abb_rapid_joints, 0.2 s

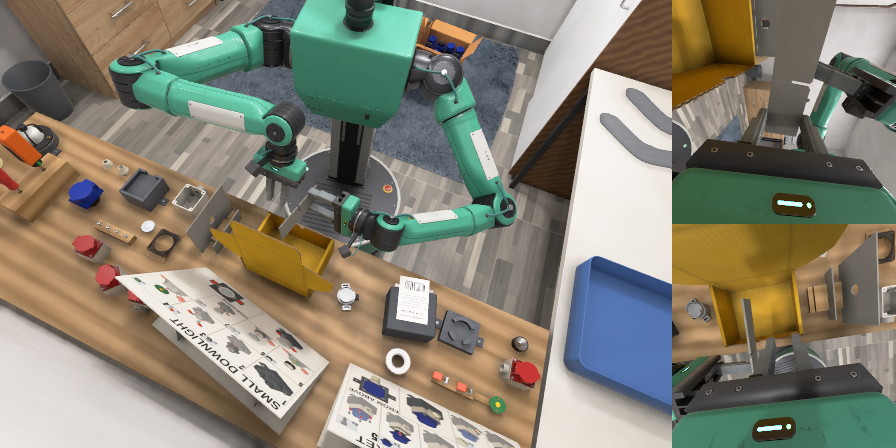R joints 105 29 -87 113 -91 97 92, 532 -75 201, 29 -7 -95, -16 -99 3, 24. L joints 52 40 -54 109 -48 54 20, 488 6 158, -26 -96 -12, -15 -8 99, 49. Torso joints 513. Base. Camera 965 154 964, -47 -8 -88, -26 97 5
T_ROB_R: MoveAbsJ [104.9,29.0,-86.5,113.1,-91.2,97.0,92.1], vmax, fine, tool0;
T_ROB_R: g_MoveTo 24.0;
T_ROB_L: MoveAbsJ [51.8,39.6,-53.8,109.4,-47.6,53.7,20.2], vmax, fine, tool0;
T_ROB_L: g_MoveTo 49.1;
Set_torso [512.6];
Set_base [0.0,0.0,0.0];

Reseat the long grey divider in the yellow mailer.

T_ROB_R: MoveAbsJ [107.0,22.1,-86.1,111.3,-94.0,97.7,96.8], vmax, fine, tool0;
T_ROB_L: MoveAbsJ [47.4,40.4,-52.5,112.0,-46.1,46.4,22.1], vmax, fine, tool0;
T_ROB_L: g_MoveTo 39.7;
Set_base [0.0,-0.1,0.0];
